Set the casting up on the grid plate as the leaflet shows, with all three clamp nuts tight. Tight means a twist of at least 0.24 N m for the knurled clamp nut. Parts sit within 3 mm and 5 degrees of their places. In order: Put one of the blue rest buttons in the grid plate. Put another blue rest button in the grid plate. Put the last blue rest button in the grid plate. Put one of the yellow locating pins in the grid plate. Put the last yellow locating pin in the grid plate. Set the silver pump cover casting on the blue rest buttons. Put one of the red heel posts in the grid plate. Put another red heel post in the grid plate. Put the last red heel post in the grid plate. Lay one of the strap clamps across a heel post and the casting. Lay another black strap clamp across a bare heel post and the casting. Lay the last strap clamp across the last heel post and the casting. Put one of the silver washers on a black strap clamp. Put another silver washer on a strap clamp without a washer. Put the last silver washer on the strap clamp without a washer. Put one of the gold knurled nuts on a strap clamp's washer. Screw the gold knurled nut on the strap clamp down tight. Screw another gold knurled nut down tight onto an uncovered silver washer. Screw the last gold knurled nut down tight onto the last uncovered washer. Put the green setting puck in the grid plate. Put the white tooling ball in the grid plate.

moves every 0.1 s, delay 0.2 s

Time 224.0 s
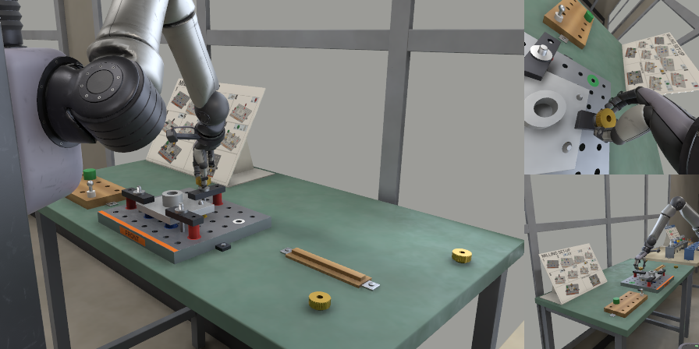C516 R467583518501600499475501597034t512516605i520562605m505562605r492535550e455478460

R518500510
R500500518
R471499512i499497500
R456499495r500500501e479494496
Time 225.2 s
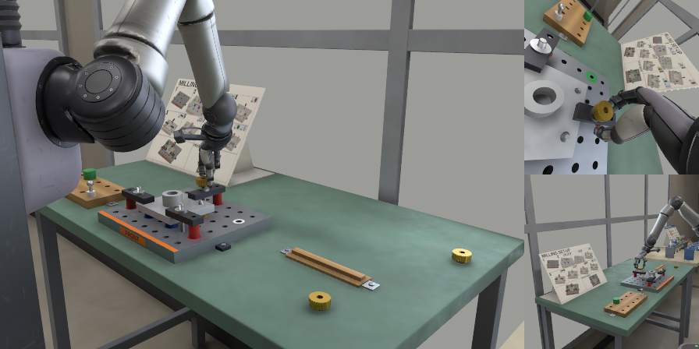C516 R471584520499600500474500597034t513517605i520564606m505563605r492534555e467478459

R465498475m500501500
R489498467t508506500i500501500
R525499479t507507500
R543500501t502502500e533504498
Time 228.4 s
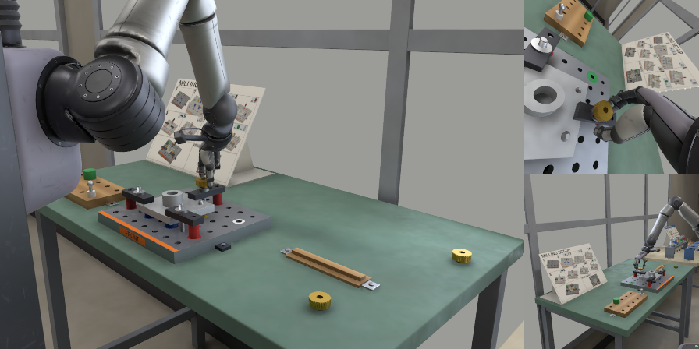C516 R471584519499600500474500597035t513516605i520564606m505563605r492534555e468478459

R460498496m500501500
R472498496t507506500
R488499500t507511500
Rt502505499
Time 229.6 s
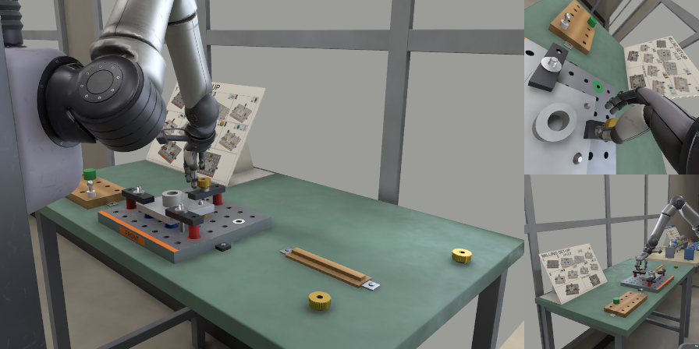C516 R463584515500600500474500597034t513516605i520562605m505564605r492534555e459476459

R521501531m499491499e524514508
R487501523e496508508
R459499506m500499500e469499505
R460499481
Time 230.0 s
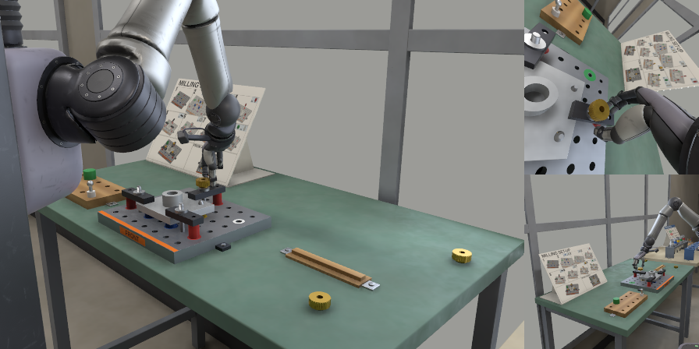C516 R471584521499600500474500597034t513516605i520563605m505562605r492534555e467479460

R479499467
R515498476t507508500
R542500493t502503500e530501496
R539500518t500501500
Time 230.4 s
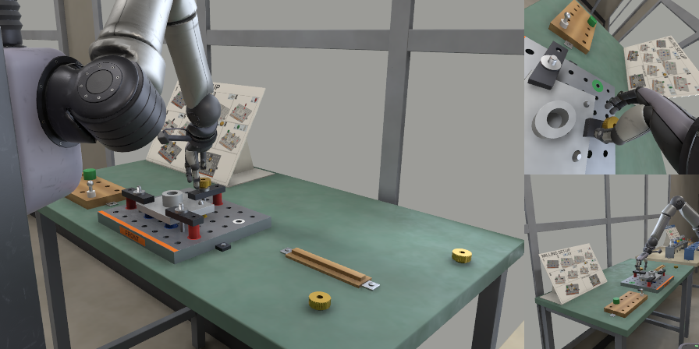C516 R462584515500600500474500597035t512515605i520562605m505563605r492534555e458476459

R521501531m498492499
R486501523m499495499
R458499506m500499500
R461499481
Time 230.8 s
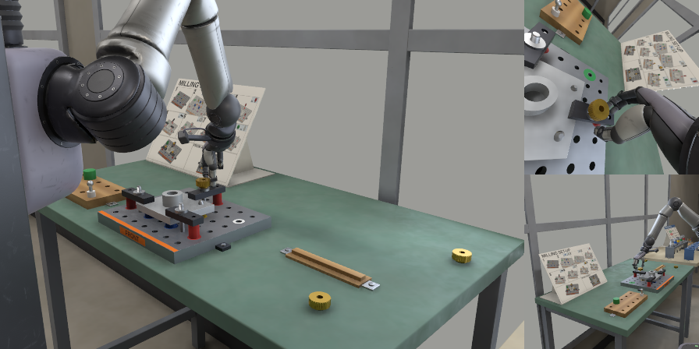C516 R471584521499600500474500597034t513516605i520563605m505562605r492534555e466479460

R480499467t506503500
R515498475t508508500e499493494
R541500493t503503500
R539500518t500501500
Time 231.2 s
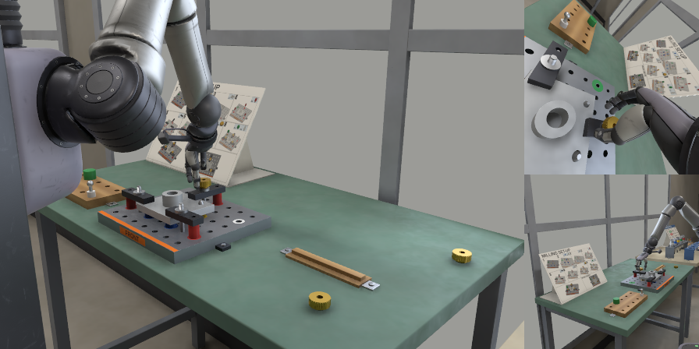C516 R464584515500600500474500597036t513516605i520562605m506567606r492534555e457476459

R521501531m498492498
R487501523
R459499506
R460499482
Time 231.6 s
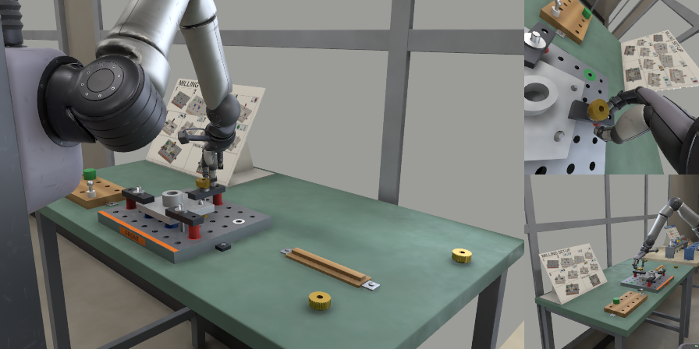C516 R471584521499600500474500597034t513516605i520563605m505562605r492534555e465479460

R479499467m500501500
R514498475t508508500e499494494
R541500493t503503500e527501497
R539500518t501501500m500499500e532509504
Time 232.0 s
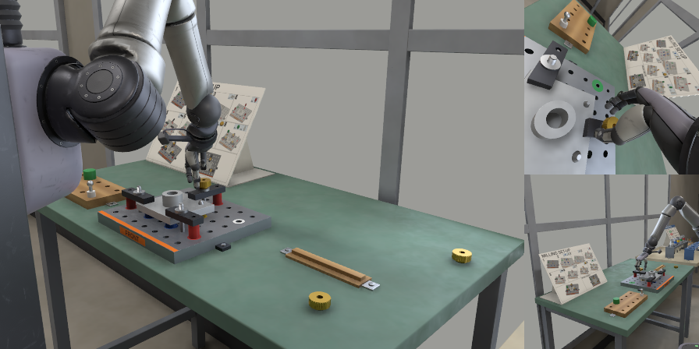C516 R463584515500600500474500597035t512515605i520562605m505563605r492534555e457476459

R521501531t499500500m499492499e522513508
R487501523e495507507
R458499506m500499500e470499503
R461498481
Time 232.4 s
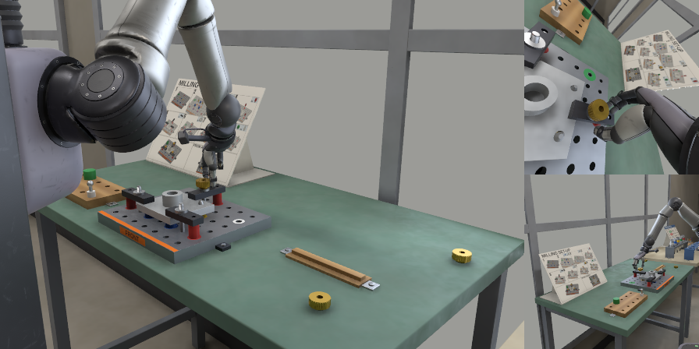C516 R471585521499600500474500597034t513516605i520563605m505562605r492534555e464479461

R480498466t506503500e479488491
R514499475t508509500e517492490
R541500493t503503500e546500493
R539501518t500501500
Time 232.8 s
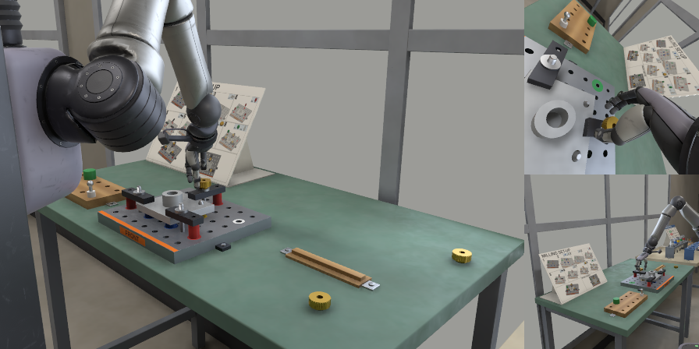C516 R462584515500600500474500597035t513515604i520562605m505563605r492534555e457476459

R522502531m498493499
R487501523m499495499
R459499506m500499500
R460498482
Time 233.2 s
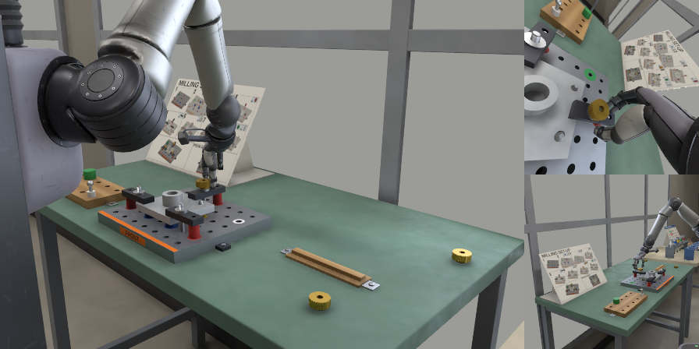C516 R471585521499600500474500597034t513516604i520563605m505563605r492534555e468479460

R479498467
R515498475t508508500
R540500491t503503500e527500495
R530500506t500501500
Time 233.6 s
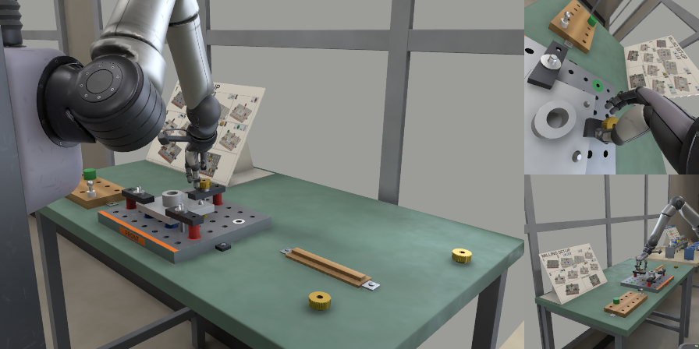C516 R462584515500600500474500597035t512515604i520562605m505563605r492534555e459476459

R509501512t499503500i500495500m498497499
R495501508t499505500i498498500m499499499
R490500505i498499499
Rt500504500
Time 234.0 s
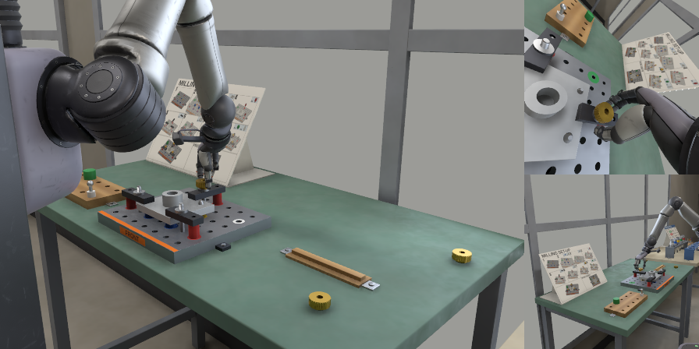C516 R468584517499600500474500597034t513518604i521565606m505566606r492534555e464477459

Rt500504500
Rt501503499i500496500m500497499
Rt502514496i499490499m500492498r500500499
Rt503526490i499485497m500486496r500500497
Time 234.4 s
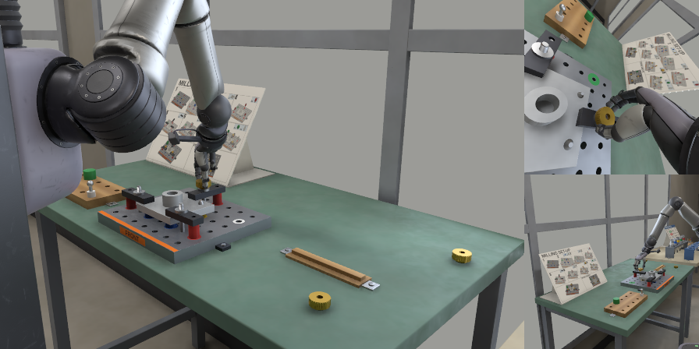C516 R467584518500600500475500597034t512520605i520566605m505567605r492534555e463478459

Rt504534485i498483496m500484495
Rm499488496
Rt504533485i498483496m499487496r500500498
Rr500500498
Rt505533484r500500498
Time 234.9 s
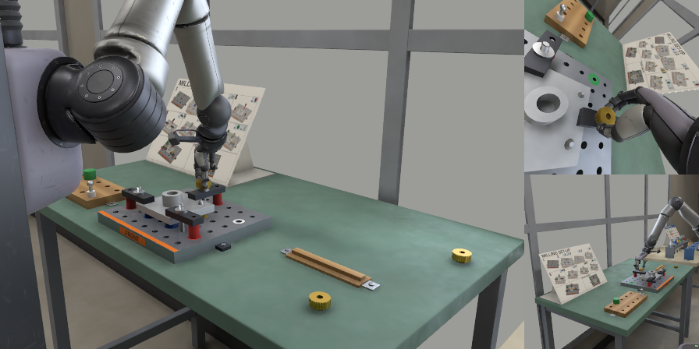C516 R467585517500600500475500597025t512523604i520560605m505561604r492534551e463478459

Rr500500498
hold
Rr500500498
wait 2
Rr500501499e519500496
Re535501491
Re545502489
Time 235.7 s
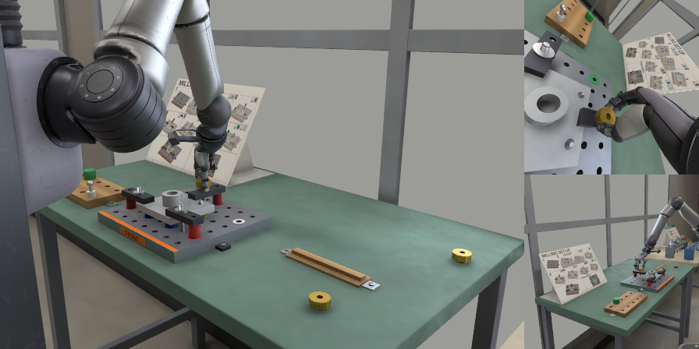C516 R467585517500600500475500597025t512523604i520560605m505561604r492534548e464478459

Re543505489
Rr499501499e536506490
Re529506491
Re523506493
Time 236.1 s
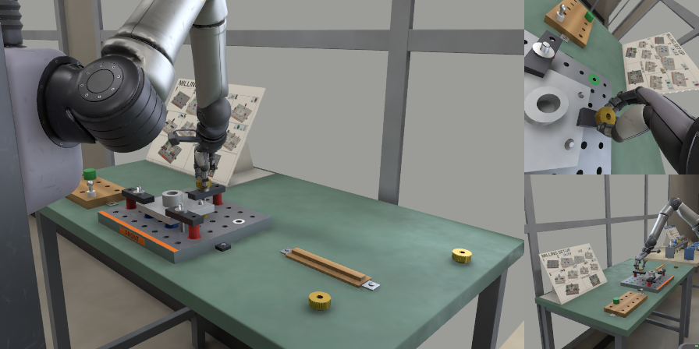C516 R467585517500600500475500597025t512523604i520560605m505561604r492535547e476478456

Re519505494
Re516505496
hold
Re511504497
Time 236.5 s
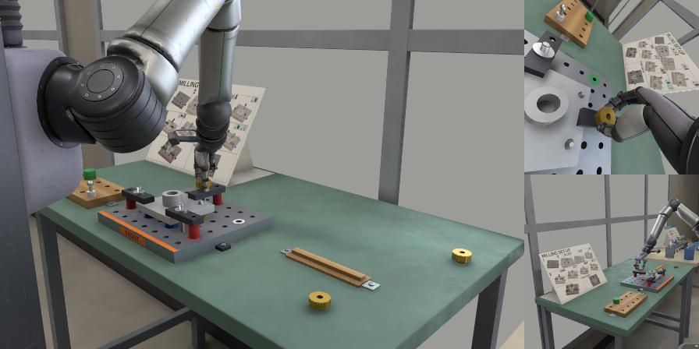C516 R467584517500600500475500597025t512523604i520560605m505561604r491536547e483480454

hold
Re511505496
hold
Re510505497
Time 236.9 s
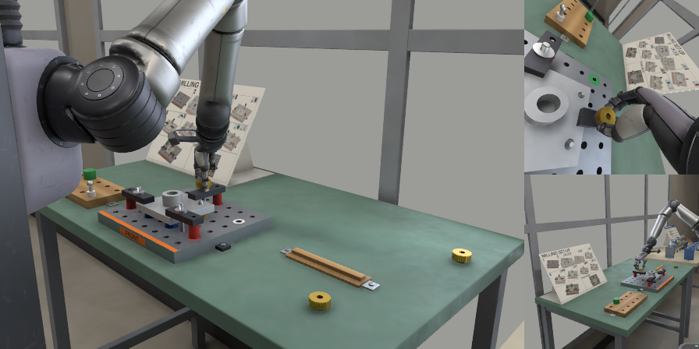C516 R467585517500600500475500597025t512523604i520560605m505561604r491536547e486481453

hold
Re510504497
hold
Re511505496
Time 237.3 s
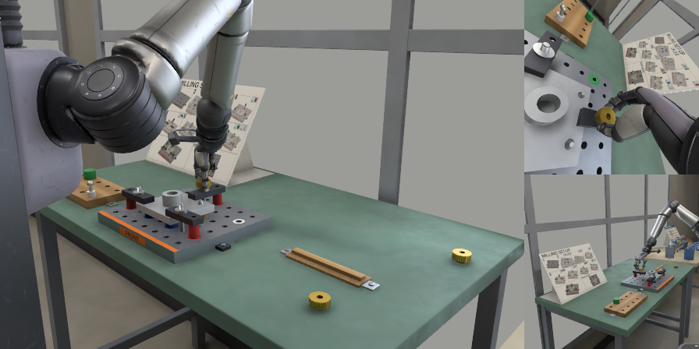C516 R467584517500600500475500597025t512523604i520560605m505561604r491536547e488482452

R499499502500507500500
R499499501500515500500
R499499501500522500500
R499499501500525499500
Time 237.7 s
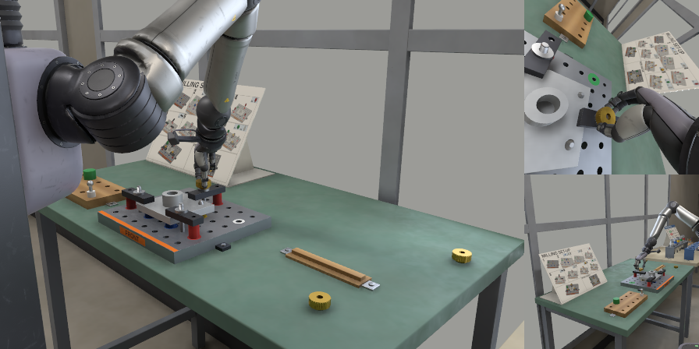C516 R467584517499600500480500598025t512523604i520560605m505561604r491536547e490483451

R500499502500525499500e488496506
R500499502500524499500
R501499502500522500500
R501499501500521500500
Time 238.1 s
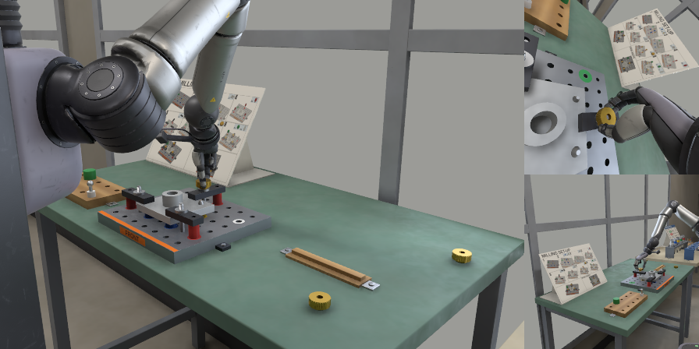C516 R466584517500600500505500600024t509523604i520560605m505561604r491536547e487482453

R501499501500518500500
R501499501500514499500t510533484i497484495m500486495
R501499501500511499500
R502499501500509499500
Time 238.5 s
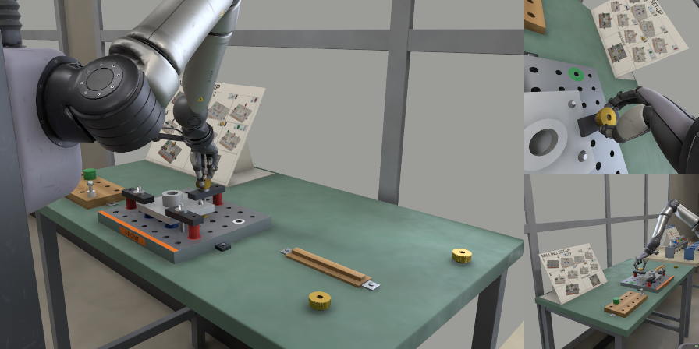C516 R466584518499600500523500597024t508524604i521559605m505562604r491536547e483481455

R502499501500508500500
R502499501500507500500t512533484
R502499501500507500500
R502499501500508500500
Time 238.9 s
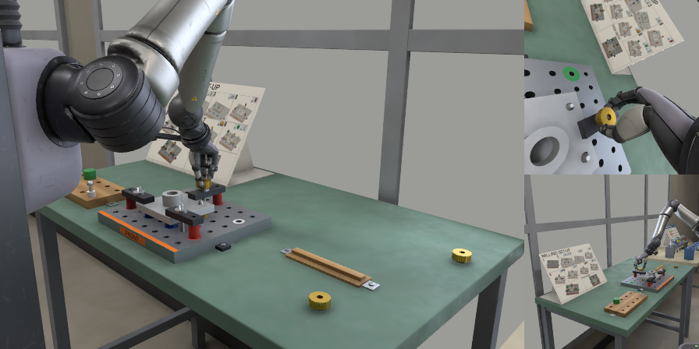C516 R466584518500600500531500595024t508523604i521559605m506561604r491536547e481481456

R501499501500508500500
R501499501500508500500t512534484
R501499500500508499500
R502499500500508499500
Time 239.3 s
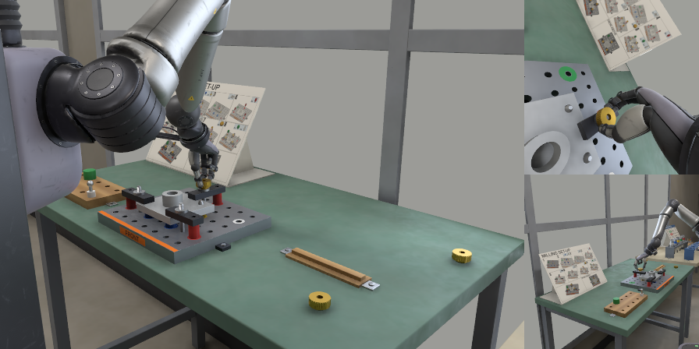C516 R466584518499600500538501592025t509523604i521559605m506561604r491536547e480481456

R502499500500511499500t513534484
R502499500500515500500
R501499500500515500500
R501499500500513500500
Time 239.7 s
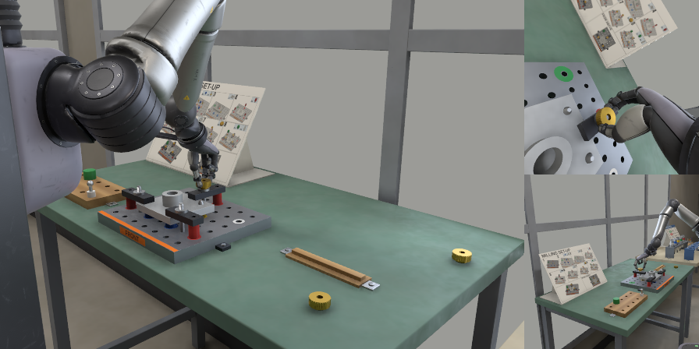C516 R466584518500600500546500589025t510523604i521560605m506561604r491536547e477480457

R501499500500510500500t514534483
R501499500500509500500
R501499500500508500500
R499499501501508500500
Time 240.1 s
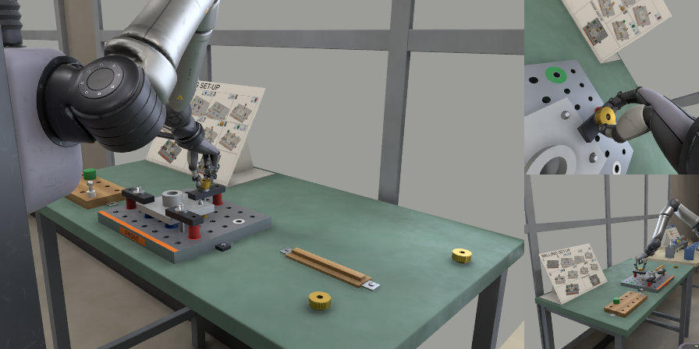C516 R467584517500600500557501582024t511523604i520560605m506560604r491536547e475480458

R499499502501511500500
R499499502500515500500
R499499502500518500500
R499499502500519500500t513534483i497482494m499489496
